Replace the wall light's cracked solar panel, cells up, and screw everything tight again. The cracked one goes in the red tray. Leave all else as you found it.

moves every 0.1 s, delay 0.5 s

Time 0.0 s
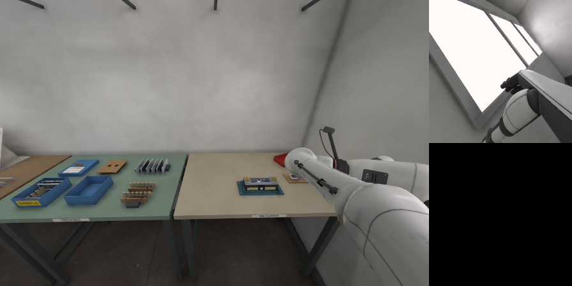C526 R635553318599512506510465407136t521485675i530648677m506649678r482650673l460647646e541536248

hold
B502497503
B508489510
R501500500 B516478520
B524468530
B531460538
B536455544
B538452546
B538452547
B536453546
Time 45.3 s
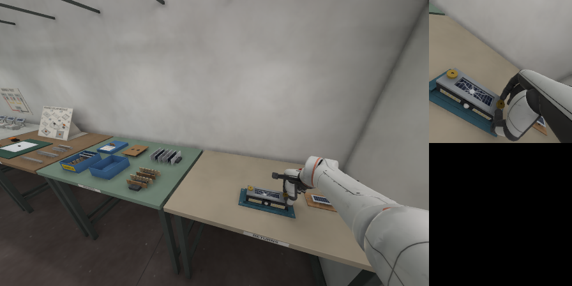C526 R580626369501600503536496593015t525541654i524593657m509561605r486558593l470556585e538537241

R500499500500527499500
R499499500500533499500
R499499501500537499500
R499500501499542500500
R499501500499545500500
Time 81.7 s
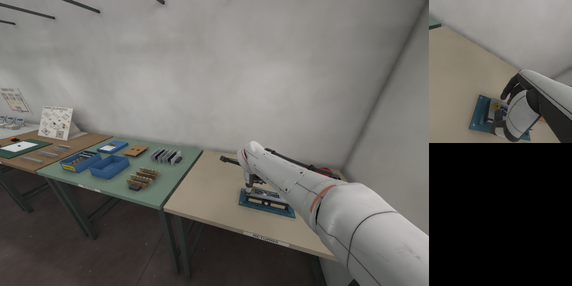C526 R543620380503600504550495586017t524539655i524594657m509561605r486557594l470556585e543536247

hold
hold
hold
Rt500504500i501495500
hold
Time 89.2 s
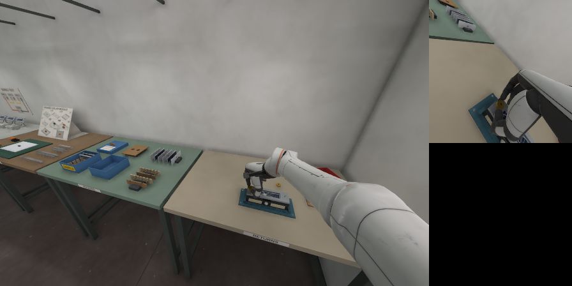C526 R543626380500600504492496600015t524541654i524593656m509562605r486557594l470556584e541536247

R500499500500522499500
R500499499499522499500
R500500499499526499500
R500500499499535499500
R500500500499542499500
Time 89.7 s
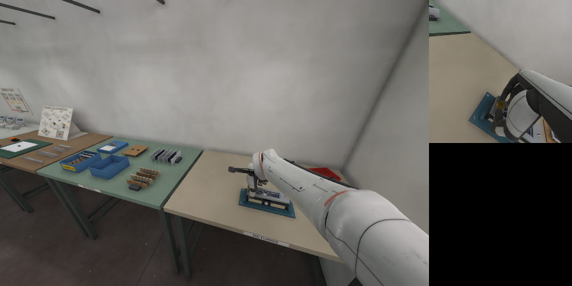C526 R543626380501600504533496594015t524541654i524593656m509562605r486557594l470556584e542537245

R500500500499545499500
R499501500499546499500
R499501499498547499500
R499501499498548500500
R499501500498547500500
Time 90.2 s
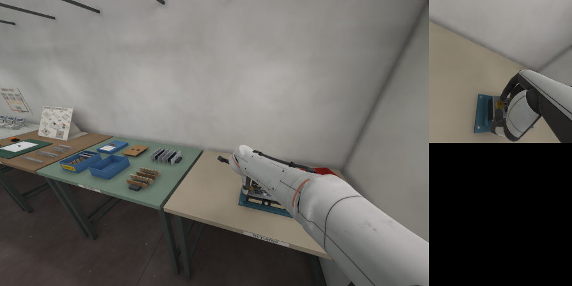C526 R543625380503600503578496563015t524541654i524593656m509562605r486557594l470556584e541536256

R499501500498545500500
R499502499498531500500
hold
hold
R500499499499500501500
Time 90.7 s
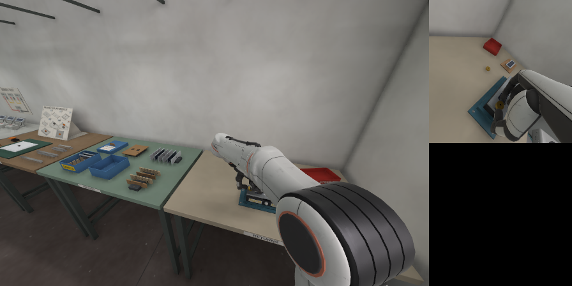C526 R543624380504600500596496471015t524541654i524593656m509562605r486557594l470556584e533543284

hold
R501500499
Rt500501500i500499500
Rt500505500i500495500
hold
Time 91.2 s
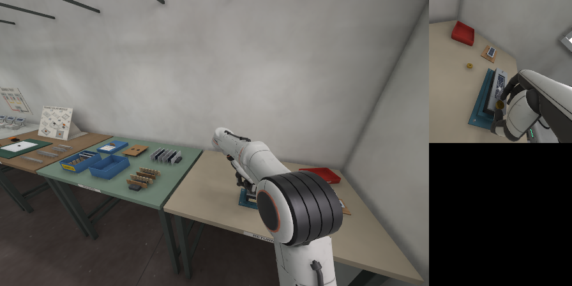C526 R542625380504600498588496453015t524541654i524593656m509562605r486557594l470556584e532547293

Ri500495500
Rt500502500i500495500
Rt500499499i500498499r500501499
Rt501501499i501497498m500500497r500501497l500500498
Rt501503498i501495497m500499495r500500496l501500496
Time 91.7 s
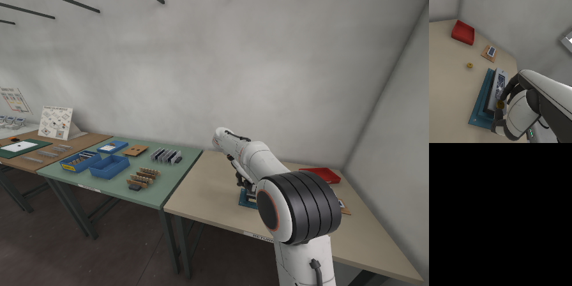C526 R542625380503600497588496453010t524544654i525589656m509562605r486557594l470556584e532548294

R500499499500499500500r500500496l501501496
R501499499500494500500t501505498i501494498m500500495r499500496l501501496
R501499499500486500500t500505499m500500495r499500496l501501497
R501498499500472500500r500500496l500501497
R502498499501458500500t500505499m500500496r500501496l500501497
R502498499501452500500m500500496r500501496l500501497
R501498499501452500500m500500496r500501496l500501497
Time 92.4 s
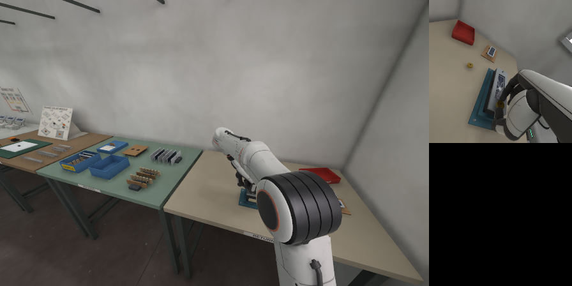C526 R542625379503600497591496459007t525545653i525586656m509561599r486557588l470557579e532547292

R501499499501453501500m500501496r500501496l500501497
R501499499502453501500
R501499499502456501500m500502498r499502498l500501498
R501499499502461500500
R500499499502465501500
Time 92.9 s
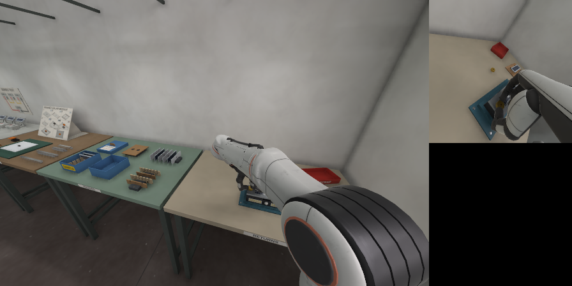C526 R543625380505600499596496528007t525545654i525586656m509561593r486558583l469558575e537538270

R500499499501471501500i501494498r500502499
R501499499501477501500
R500499499501480501500
R500499499501481501500
R501500500501481501500
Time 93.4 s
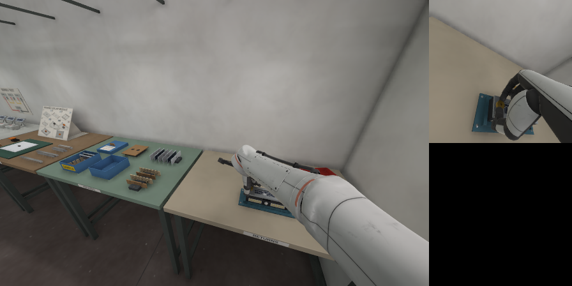C526 R543626380503600502548497588008t525546654i525587656m509563589r486560580l469560572e542536249

R501500500501481501500
R501500499501481501500
R500500499500481501500
R500500500500481500500
R500500500500480500500
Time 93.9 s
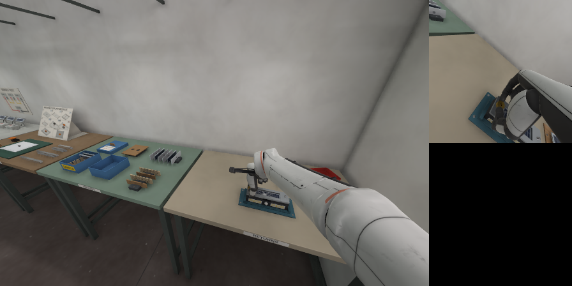C526 R543626380502600504509496600008t525546654i525587656m509564589r486561579l469560572e542537245

R500500499500479501500
R500499500500475501500
R500499500500473501500
R500500500500472501500
R500500500500468501500t500506498i501494497
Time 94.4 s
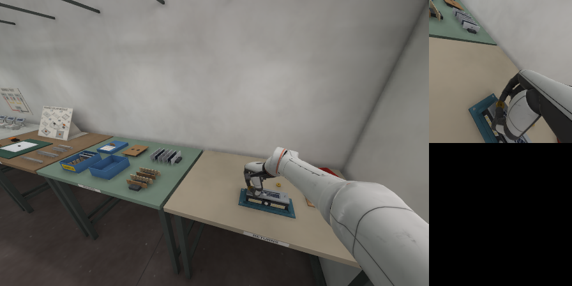C526 R543625381501600504473496596007t525546654i525586656m509564589r486561579l469560572e542536250

R500500500500462500500
R500500500500457500500
R500500500499453500500
R500501499498452500500
R500501499498454500500
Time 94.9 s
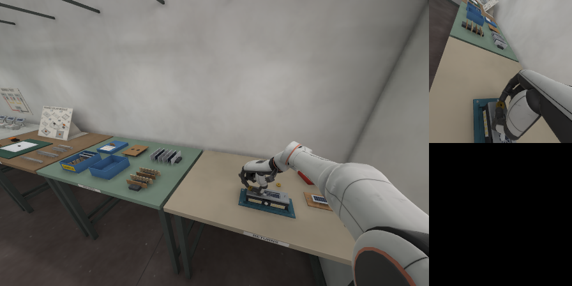C526 R542625381498600504428495569007t525546654i525586656m509564589r486561579l469560572e545537263

R500501500498461500500t500503499i500496499
R500501500498480500500t500501500i500499500
R500500499498501500500t500499500i500501500
R501500499498524499500t500499500i500502500
R501501499499539499500t500498500i500502500
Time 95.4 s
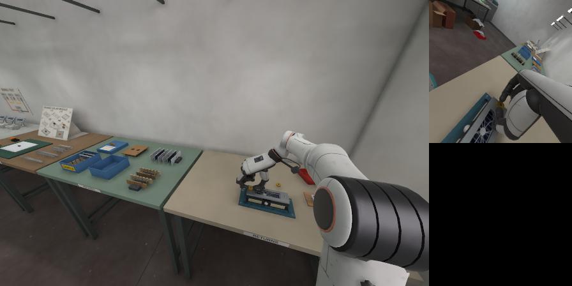C526 R542625381495600502401496491007t524546654i525586656m509564589r486561579l469560572e552546290

R501500498500547500500t500498500i500503500
R502499498501549500500t500496500i500504500
R502498498502546499500
R501498498502542499500t500498500i499502500m500499505r500498503l501498503
R501498498502538499500m500498510r500498505l500498505
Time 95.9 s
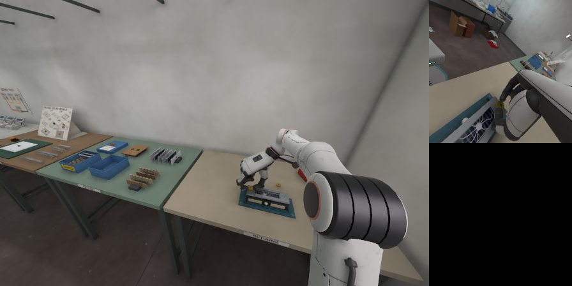C526 R542625381496600500400496505011t524543655i525588656m509564589r486561579l469560572e551545287

R501498499502533498500t500501500m500498511r500497510l501497508
R501499499502528498500i500501500m500500509l500499505
R501499498502526499500m499500506r500500505l500500504
R501499498501524499500r500500503l501500502
R500498499501522498500m500500502r500500503l501500502
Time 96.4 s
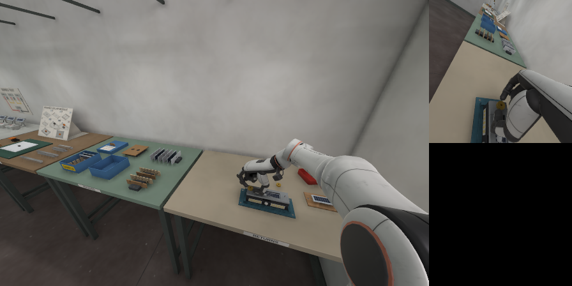C526 R542626381496600502436496576016t524540655i524592656m509562594r486559582l469558574e545537262

R500498499501520498500l501500502
R500498499501519499500r500499502l500500502
R500499499501519499500m500500501r500499502
R500499500501519499500l500499502
R500499500500519499500l501499501
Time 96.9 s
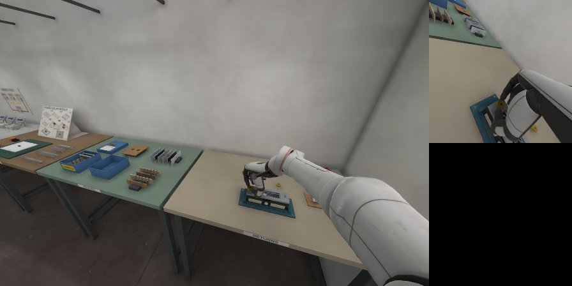C526 R543626380499600503479497598015t524541655i524593657m509561604r486558591l469557581e541536249

R500499500500520499500l501499501
R500498500500521498500
R500498499500520498500
R500499500500521499500
R500499500500528499500
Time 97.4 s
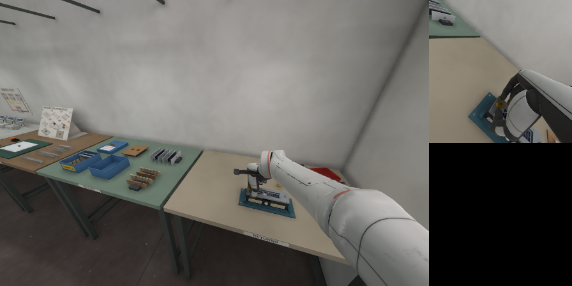C526 R543626380500600504515496599015t524541655i524593657m509561605r486557594l469556584e542537245

R500499500500536499500
R499499500500540499500
R499499500499543499500
R499500500499546499500
R499500500498547499500
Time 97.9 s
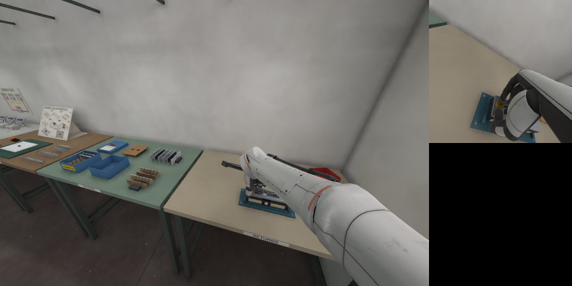C526 R543625380502600503557496582015t524541655i524593657m509561605r486557594l470555584e542536250

R499500500498548499500
R499501500498549500500
R499501500498546500500
R499501500498529500500
R500500500499510500500
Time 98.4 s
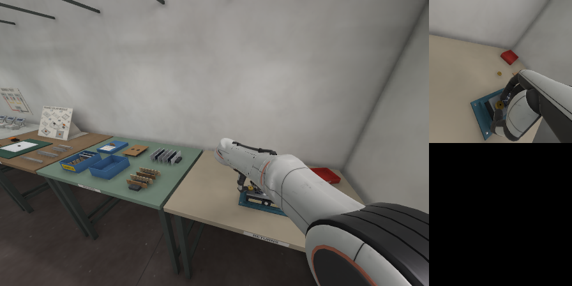C526 R543625379504600501599496513015t524541655i524593657m509561605r486557594l470555584e536539273

R501499499
hold
hold
hold
R501499499
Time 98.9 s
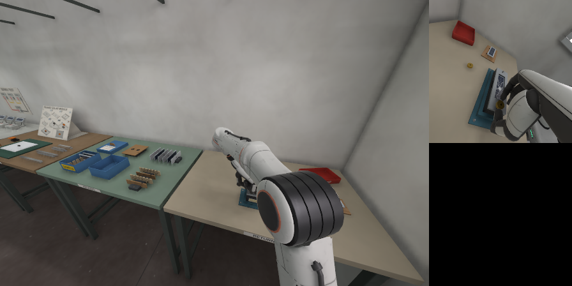C526 R542625379504600498588496453015t524541655i524593657m509561605r486557594l470555584e532547293

R502499499
hold
hold
hold
Rt500505500i501495500
hold
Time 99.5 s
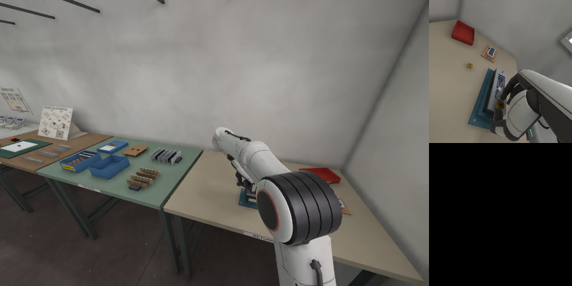C526 R542625380504600497588496453015t524541655i524593657m509561605r486557594l470555584e532547293

Ri500495500
Rt500498500i500495500
Ri500495500
Rt500499499i500499499
Rt500503499i500498498m500501498r500501498l500500499
Rt501506498i501496497m500499495r500500496l501500496
R500499499500496500500i501495498m500500495r500500496
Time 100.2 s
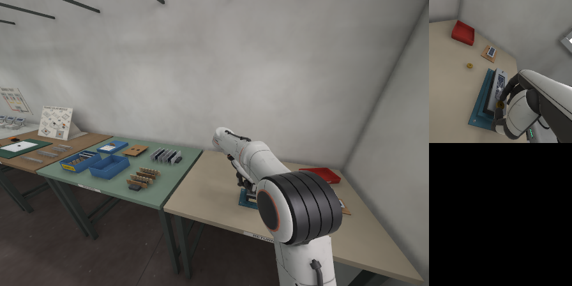C526 R542625380504600497588496453009t525544655i525588657m509561605r486557594l470555584e532547293

R501498499500488500500t500506498i501494498m500500495r500500496l501501496
R501498499500476500500m500500495r500500496l501501496
R501498499501463500500m500500496r500500496
R501498499501454500500m500500496r500501496l500501497
R502498498501451500500m500500496r499501496l500501497
